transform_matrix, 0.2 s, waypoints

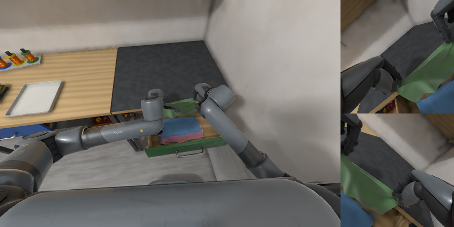R 546 -164 859, 20 3 -98, 96 19 20, 0, tips 15 45 121, 24 50 125, 6 55 122, -14 43 56. L 523 30 860, 21 0 -98, -98 -3 -21, 0, tips 17 -42 122, 24 -54 125, 6 -51 123, -14 -43 56. Base. Head -3 57. Camera 120 -4 1389, 54 -3 -84, -5 -100 0
right matrix: -0.188 0.962 0.197 0.546 0.982 0.186 0.031 -0.164 -0.007 0.199 -0.980 0.859; gripper: 0.000; thumb: 0.015 0.045 0.121; index: 0.024 0.050 0.125; middle: 0.006 0.055 0.122; ring: -0.014 0.043 0.056
left matrix: 0.028 -0.977 0.211 0.523 -1.000 -0.030 -0.002 0.030 0.009 -0.211 -0.977 0.860; gripper: 0.000; thumb: 0.017 -0.042 0.122; index: 0.024 -0.054 0.125; middle: 0.006 -0.051 0.123; ring: -0.014 -0.043 0.056
base: 0.000 0.000 0.000
head: -0.051 1.000

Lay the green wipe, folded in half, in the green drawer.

right matrix: -0.188 0.962 0.197 0.545 0.982 0.186 0.031 -0.165 -0.007 0.199 -0.980 0.855; thumb: 0.021 0.068 0.109; index: 0.022 0.032 0.117; middle: 0.006 0.047 0.118; ring: -0.013 0.043 0.056
left matrix: 0.029 -0.977 0.212 0.521 -1.000 -0.030 -0.002 0.030 0.009 -0.211 -0.977 0.856; thumb: 0.021 -0.067 0.110; index: 0.023 -0.036 0.117; middle: 0.006 -0.040 0.117; ring: -0.013 -0.042 0.057
